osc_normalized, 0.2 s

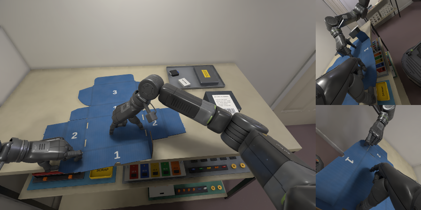R 478 20 12, 1 1 -100, 1 100 1, 74, tips 15 -15 122, 15 105 124, 6 44 75, -10 40 66, -22 39 59. L 387 221 1, 3 -12 -99, -17 98 -12, 32, tips 16 -14 108, 16 -78 108, 6 -44 75, -10 -40 66, -21 -39 59. Base. Head -13 42. Camera 116 -16 526, 67 -16 -73, -22 -98 2

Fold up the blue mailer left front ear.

[0.000, 0.000, 0.000, 0.000, 0.000, 0.000, -0.23, 0.000, 0.000, 0.000, 0.000, 0.000, 0.000, 0.000, 0.000, 0.000, 0.000, 0.000, 0.000, 0.000, 0.000, 0.000, -0.006, -0.010, 0.025, -0.133, -0.021, 0.000, 0.39, 0.000, 0.000, 0.000, 0.000, 0.000, 0.000, 0.000, 0.000, 0.000, 0.000, 0.000, 0.000, 0.000, 0.000, 0.000, 0.000, 0.001, 0.001, 0.000, 0.000]
